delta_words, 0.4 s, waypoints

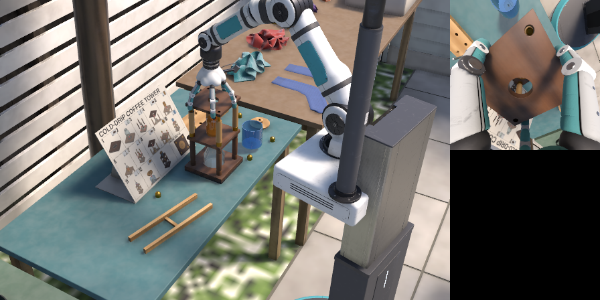R -45 1131 1849, 0 100 0, -51 0 -86, 158, tips 0 -94 144, 81 -27 147, 48 67 148, -49 68 148, -81 -27 147. Base. Camera 1438, 0 59 81, 100 0 0

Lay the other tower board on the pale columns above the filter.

R down 10 close 15t501517506i480504504m501486503r499484502l519505504 B500500500
